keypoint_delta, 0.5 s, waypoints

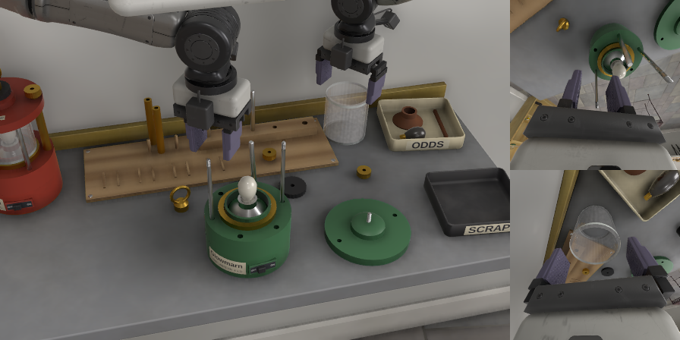R 168 683 1034, 0 100 0, 80 0 -60, 94. L -60 602 762, 0 100 0, 92 -1 -39, 42. Base. Camera 786, 0 65 76, 100 0 0

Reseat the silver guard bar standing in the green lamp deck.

R500500500 L517486523497499559505500446 B500500500
